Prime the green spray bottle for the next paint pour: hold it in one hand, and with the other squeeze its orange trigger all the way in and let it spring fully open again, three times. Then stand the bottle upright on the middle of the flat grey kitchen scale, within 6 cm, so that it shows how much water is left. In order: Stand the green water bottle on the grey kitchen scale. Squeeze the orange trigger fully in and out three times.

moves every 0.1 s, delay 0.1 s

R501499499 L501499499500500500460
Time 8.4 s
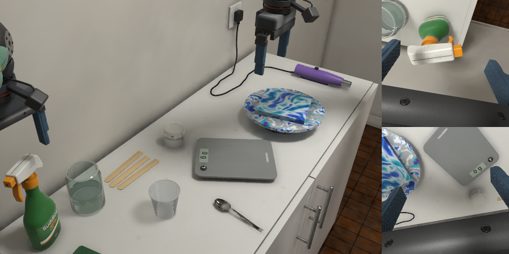C534 R551604464500600500442500419110e668571507 L425614386500600500442500418110e454577264

L501499501500496500460
L501499503500489500460
L501498506500481500473
L501498508500475500500
L501498509500472500500e500494517
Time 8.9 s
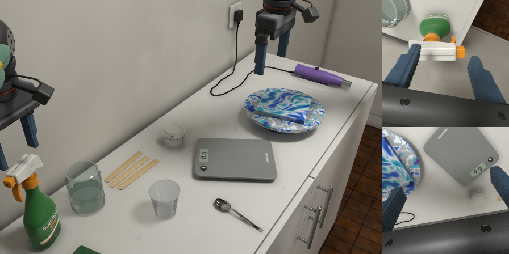C534 R551604464500600500442500419110e668571507 L425614389500600500464500407062e454575266

L500498510500470500500e501492517
L501497510500471500500e501493517
L501498510501471500500e500495518
L501498509500471501500e501495516
L501498509500471501500e501495517
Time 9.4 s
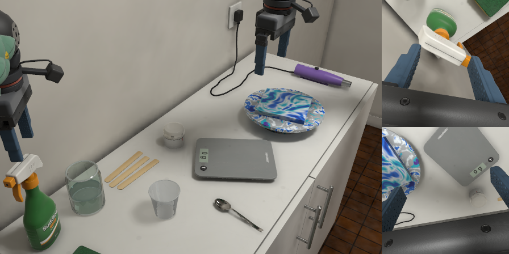C534 R551605464500600500442500419110e668571507 L425613395500600500519500402062e455570272

L501498510501472500500e501495517
L501498509501472500500
L501498509500472500500
L500498509500471500500
L500499510500471500500
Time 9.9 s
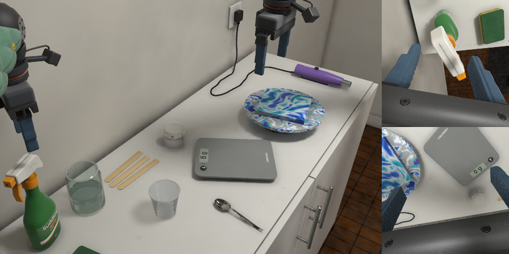C534 R551604465500600500442500419110e668571507 L425613400500600500566500425062e457567278

L501499510500471500500e502494519
L501498509500471500500e503492518
L501497508500472500500e503493517
L501498508500474500500
R500498498 L501499507501479501500
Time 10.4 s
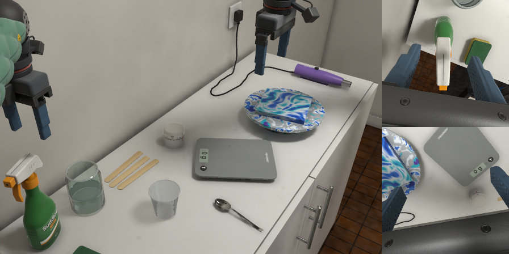C534 R551605465500600500442500419110e668571507 L425613406501600500595499469062e459562284

L500499503501487501500
L500498500
L500498498500499500500
hold
hold
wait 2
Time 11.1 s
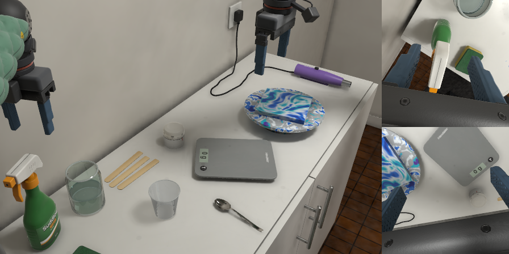C534 R551604465500600500442500419110e668571507 L425613407500600500598500480062e459561285

L501498497
hold
hold
L500498499
hold
L500500497
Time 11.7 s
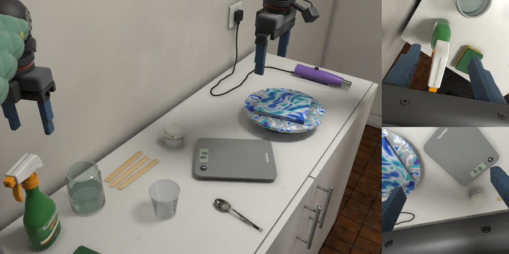C534 R551604464500600500442500418110e668571507 L425612407500600500598500480062e459561284

L499509491
L497520484
L495528478
L494529477e493515488
L495526480e495512491
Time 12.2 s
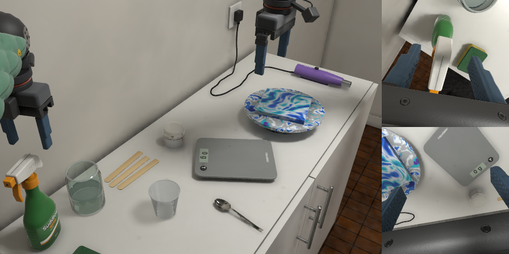C534 R551604464500600500442500419110e668571507 L424622401500600500598500480062e457566277

L497519485500500500460
L499510490500500500460
L500505495500500500460
hold
L500500498500500500460
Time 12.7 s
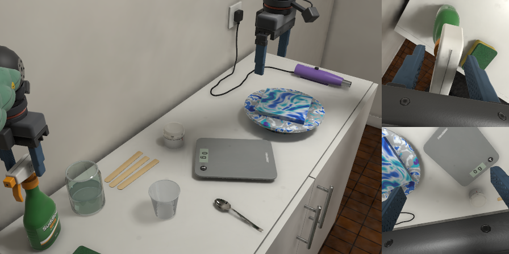C534 R551604464500600500442500419110e668571507 L422630395500600500598500480030e456568273

hold
hold
hold
hold
R492499492503500504473 L500492499
R482499485506500508500 L500484499
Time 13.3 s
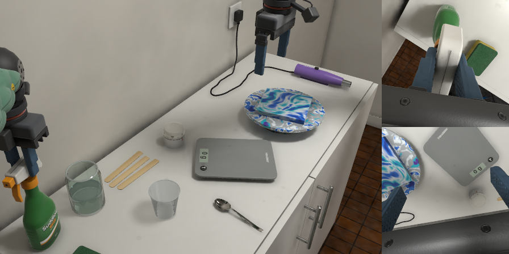C534 R550605464498600501442500418110e667571506 L422630395500600500598500480024e456568273

R473498478509500512500 L501474499
R468497474511500515500e475483495 L501466498
R465497473511500516500e473481494 L501461498501501500500
R466497473511500516500e471482493 L501461499
R465497472511500517500e468482492 L502460500500504501500
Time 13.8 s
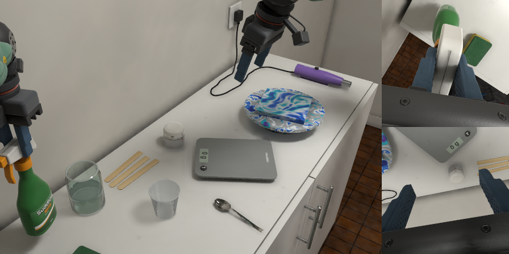C534 R533604451474594520442501419083e656562503 L422614395501600500598499479024e459563273

R465496473511499517500e466482490 L503461501500506501500
R466496474511499516500 L507464503501507500500
R465496473512500517500 L513465507501507500500
R465496472512500517500 L520472511500507500500e505490518
R466495472511500516500 L527479515500507500500e505490519
